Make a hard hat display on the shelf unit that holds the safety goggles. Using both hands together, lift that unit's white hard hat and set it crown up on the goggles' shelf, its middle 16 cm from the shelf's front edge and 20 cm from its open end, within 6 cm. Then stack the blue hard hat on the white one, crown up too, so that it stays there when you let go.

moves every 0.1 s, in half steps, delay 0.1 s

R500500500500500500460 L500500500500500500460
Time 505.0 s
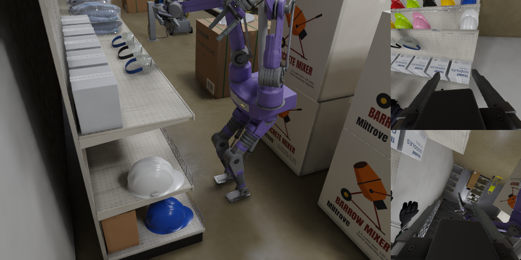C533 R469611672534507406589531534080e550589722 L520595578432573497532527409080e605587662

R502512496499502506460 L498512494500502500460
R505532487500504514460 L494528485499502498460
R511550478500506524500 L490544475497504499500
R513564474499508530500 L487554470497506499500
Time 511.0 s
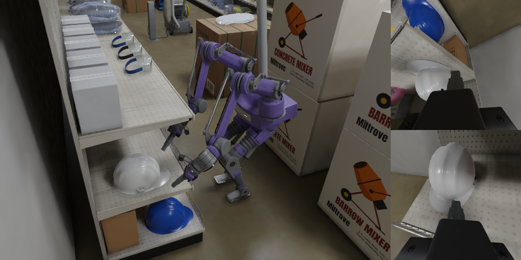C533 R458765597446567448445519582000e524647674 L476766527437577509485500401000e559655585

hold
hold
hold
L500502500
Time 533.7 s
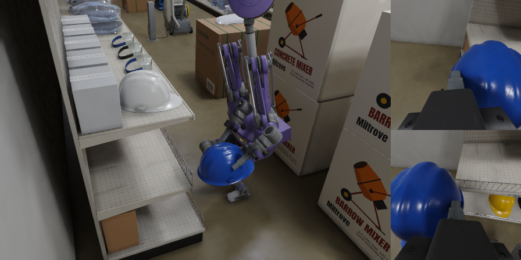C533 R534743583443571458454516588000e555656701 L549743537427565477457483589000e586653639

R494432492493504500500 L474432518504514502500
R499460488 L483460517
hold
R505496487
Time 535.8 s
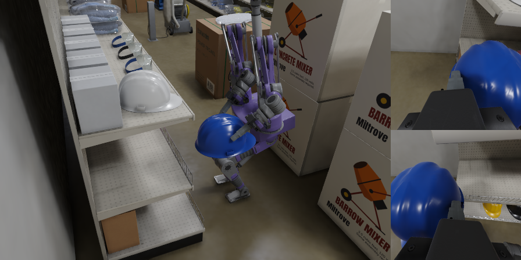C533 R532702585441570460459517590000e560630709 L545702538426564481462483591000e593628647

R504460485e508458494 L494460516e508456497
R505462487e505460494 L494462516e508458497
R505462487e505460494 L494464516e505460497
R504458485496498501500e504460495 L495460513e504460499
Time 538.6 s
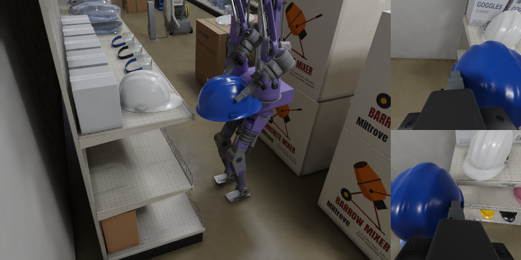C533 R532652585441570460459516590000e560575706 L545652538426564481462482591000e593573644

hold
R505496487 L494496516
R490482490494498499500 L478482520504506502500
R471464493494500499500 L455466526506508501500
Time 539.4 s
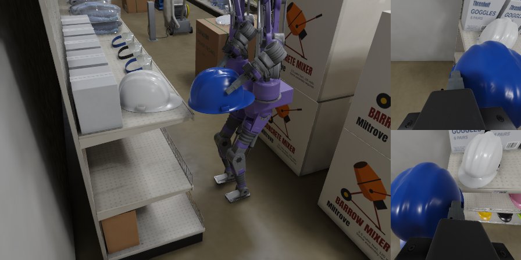C533 R522642587439570463463516591000e559574711 L533642540426565485466483592000e594573648

R430430505494506499500 L409432537505514504500
R427434504493504500500 L409434537505514504500
R427438504493504500500 L407436538505514504500
R426440505494506502500 L404440537504516502500
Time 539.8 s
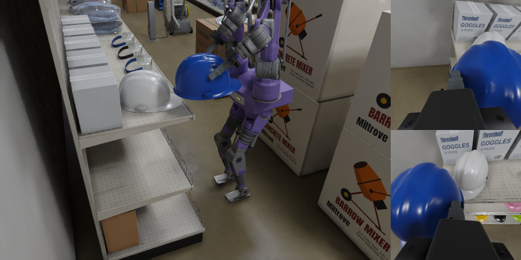C533 R507628591437571467469516594000e559574715 L514628544425565489471483594000e596573648

R423446505494506502500 L400448538506516501500
R419454505493506500500 L398454539507516503500
R414464506493506500500 L394462540507514503500
R412472507494506502500 L392470541505514504500
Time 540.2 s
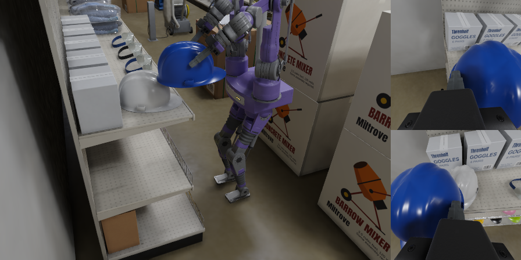C533 R489617596435570472476516596000e558574714 L494617548424565495478483596000e594573641

R411482506494506502500 L390482542504516502500
R410490507496504501500 L390490542506516501500
R409496505494504499500 L390494542507514503500
R409500505493506500500 L390498542507514503500
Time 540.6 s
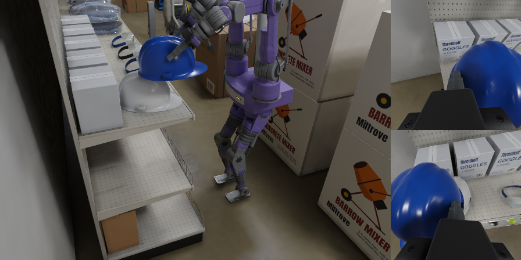C533 R470613601433570476482516597000e555575710 L471613553424565500485483597000e587574631

R413502504494506502500 L398502542506514501500
R419506503494504502500 L406504541506514501500
R436506498494502502500 L426504537506512501500
R457502494 L447502532
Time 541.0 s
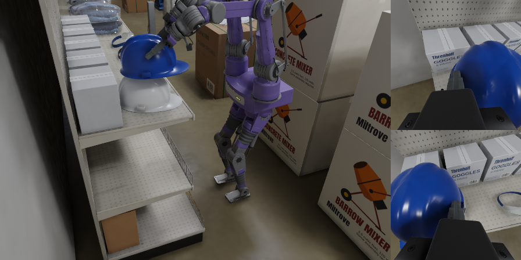C533 R451614605432571481489516598000e550577704 L449614557424565505491482598000e575579622

R478500489494498502500 L471498528506508501500
L490498524
L498498521506506501500
hold
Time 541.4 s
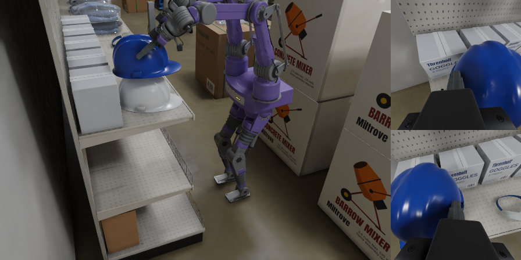C533 R444614607431570482491516598000e547578702 L442615558424565506493483598000e570581620

L500498522
R501512484 L502512523506504501500
R503530486493494505500 L504528524505504504500
R503540486 L504536524505504504500
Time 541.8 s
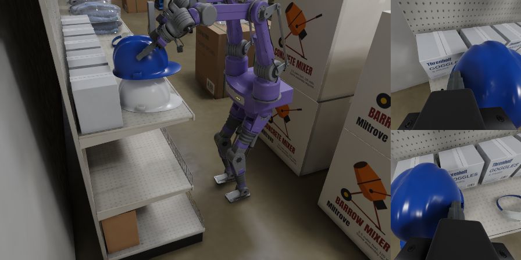C533 R444616607431570482490516598000e547577703 L442617559423564505493483598000e570581620

R503540486493494505500 L504538524505504504500
R501538484 L503536522
R503534483 L500532522
R503528483 L499526520
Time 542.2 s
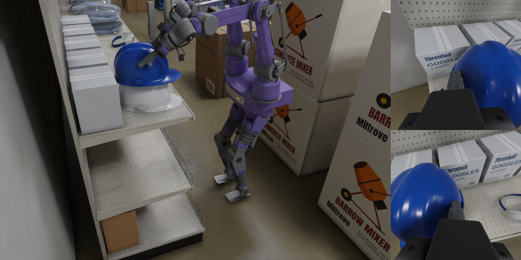C533 R445625607429568481489516598000e549577704 L443625559422562505492483598000e573580622

R503522483 L499522520
R501516484 L499518520
R500512483 L500512522
R502508482 L500508522
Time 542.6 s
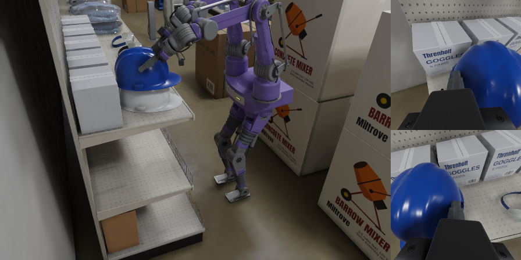C533 R445629607429568481489516598000e549577704 L443629559422562505492483598000e572580621

hold
L499502520
R500502483
hold
R501502487 L499502516
R502502492 L498502511
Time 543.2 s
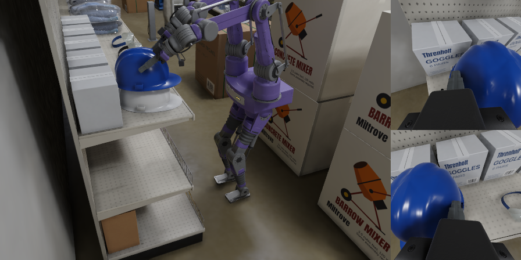C533 R445630607429568481489516598000e549577704 L443630559421562505492483598000e572580622

R501502497 L498502504
R499502503 L499502498
R500502510 L498504490
R502502520 L500504478
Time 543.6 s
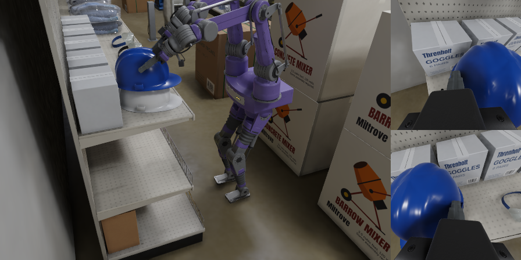C533 R445630609430568479487518598000e549576706 L443629558422562507494481598000e571580620

R516496530 L515494465
R541486535500498500534 L538482457500500500534
R565480540 L561478448
R577480541500500500540 L575478443500500500540
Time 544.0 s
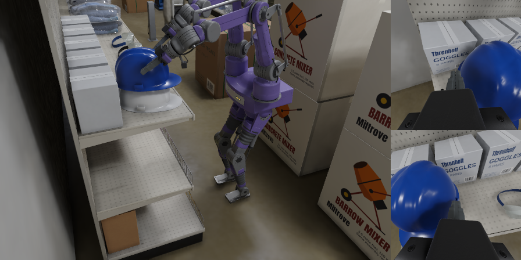C533 R451628615430568477486518597002e554574712 L448628550422562508494481598008e571581618

R586486533500502500540 L583482452500500500540
R592490521500500500540 L589492467500500500540
R587494513500500500540 L585498485500500500536
R573498507500500500528 L571500497
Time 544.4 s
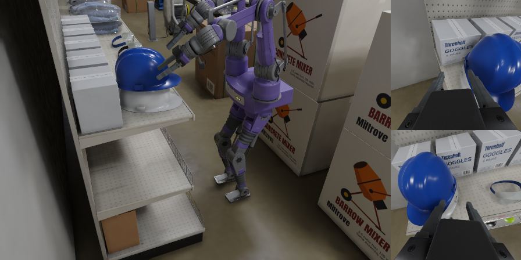C533 R470625622430567477486519597059e563573726 L466625541422562508495481598065e577579619

R544500504 L542502500
L513502498
R499502498 L499502498502500499500
hold
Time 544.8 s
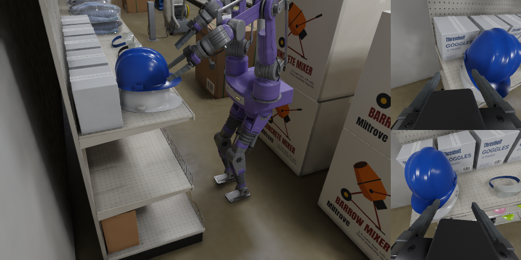C533 R478625622429567477486518597080e565573731 L474625541422562508495481598080e582577622

hold
hold
L500500500
hold
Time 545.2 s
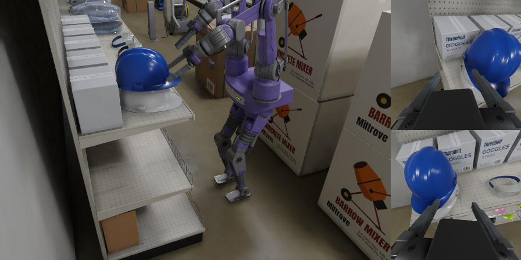C533 R478625622430567477486518597080e565573731 L474625541422562508494480598080e581577622

R500500500
hold
hold
hold
hold
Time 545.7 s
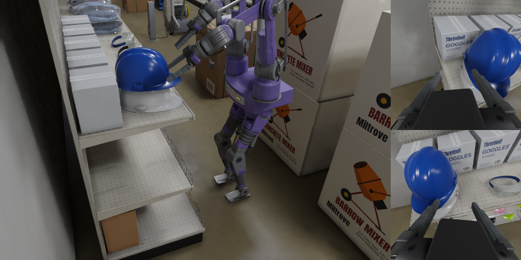C533 R478625622430567477486518597080e565573731 L474625541422562508494480598080e581577622

hold
hold
hold
hold
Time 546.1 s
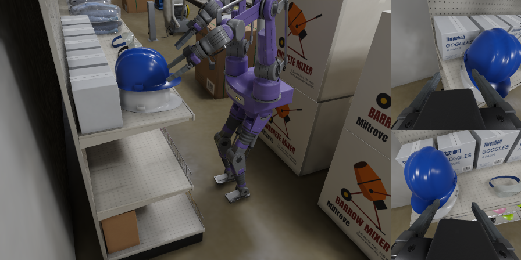C533 R478625622430567477486518597080e565573731 L474625541422562508494480598080e581577622

done
